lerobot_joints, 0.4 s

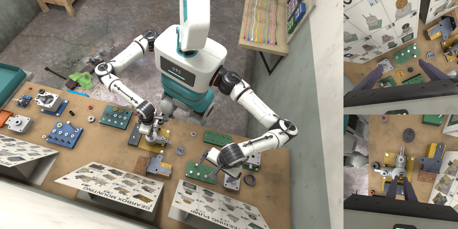R joints 89 9 -85 93 90 -96 -26, 409 23 133, 0 -1 -100, 94 35 0, 20. L joints 92 75 -73 106 96 -108 32, 400 400 212, 0 0 -100, -1 -100 0, 128. Torso joints 390. Base. Camera 674 333 1090, -39 -26 -88, -59 81 2
{"right_j1.pos": 89.4, "right_j2.pos": 9.0, "right_j3.pos": -84.5, "right_j4.pos": 93.2, "right_j5.pos": 89.7, "right_j6.pos": -95.9, "right_j7.pos": -26.4, "right_grip.pos": 16, "left_j1.pos": 92.0, "left_j2.pos": 74.8, "left_j3.pos": -72.6, "left_j4.pos": 106.1, "left_j5.pos": 96.2, "left_j6.pos": -108.4, "left_j7.pos": 32.1, "left_grip.pos": 100, "t1.pos": 390.3, "forward.pos": 0.0, "left.pos": 0.0, "turn_left.pos": 0.0}

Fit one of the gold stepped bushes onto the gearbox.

{"right_j1.pos": 89.2, "right_j2.pos": 9.0, "right_j3.pos": -84.6, "right_j4.pos": 93.2, "right_j5.pos": 89.4, "right_j6.pos": -95.6, "right_j7.pos": -26.4, "right_grip.pos": 0, "left_j1.pos": 92.1, "left_j2.pos": 74.8, "left_j3.pos": -72.6, "left_j4.pos": 106.0, "left_j5.pos": 96.3, "left_j6.pos": -108.4, "left_j7.pos": 32.1, "left_grip.pos": 100, "t1.pos": 390.2, "forward.pos": 0.0, "left.pos": 0.0, "turn_left.pos": 0.0}
